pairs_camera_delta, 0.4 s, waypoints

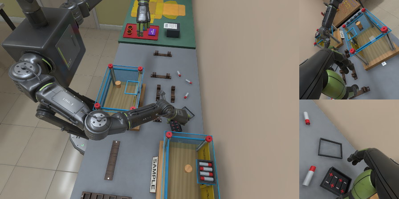R 157 119 908, -3 55 83, 98 -14 13, 87, tips 15 -4 124, 24 97 125, 6 97 126, -10 40 66, -22 39 59. L -52 -399 949, -2 61 80, 3 -80 61, 33, tips 15 -23 124, 24 -71 126, 6 -71 125, -10 -40 66, -21 -39 60. Base. Camera 892, 3 -55 -83

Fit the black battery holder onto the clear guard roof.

R: position x=+1 y=+5 z=+6 rotation rx=-0.1 ry=+0.5 rz=+0.2 grip=+1 thumb thumb_x=+0 thumb_y=+0 thumb_z=+0 index index_x=+0 index_y=+0 index_z=+0 middle middle_x=+0 middle_y=+0 middle_z=+0 ring ring_x=+0 ring_y=+0 ring_z=-1 little little_x=+1 little_y=+1 little_z=+0 | L: position x=+0 y=-44 z=+23 rotation rx=-0.3 ry=-9.1 rz=-13.3 grip=+1 thumb thumb_x=+1 thumb_y=+1 thumb_z=+0 index index_x=+0 index_y=+0 index_z=+0 middle middle_x=-1 middle_y=-1 middle_z=+0 little little_x=+0 little_y=+0 little_z=+0 | base forward=+0 left=+0 turn_left=+0.0
